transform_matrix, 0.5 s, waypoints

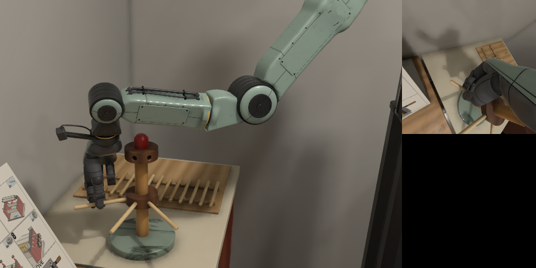R 645 253 135, -17 28 -95, 47 -82 -33, 4, tips 20 44 148, 31 67 150, 9 68 149, -13 52 67. Camera 246 1213 712, 15 -92 -36, -98 -17 3
matrix: 0.864 0.475 -0.165 0.645 0.503 -0.817 0.282 0.253 -0.001 -0.326 -0.945 0.135; gripper: 0.004; thumb: 0.020 0.044 0.148; index: 0.031 0.067 0.150; middle: 0.009 0.068 0.149; ring: -0.013 0.052 0.067

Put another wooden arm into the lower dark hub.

matrix: 0.864 0.475 -0.166 0.645 0.503 -0.817 0.281 0.253 -0.002 -0.327 -0.945 0.135; gripper: 0.007; thumb: 0.020 0.043 0.148; index: 0.031 0.069 0.150; middle: 0.009 0.069 0.149
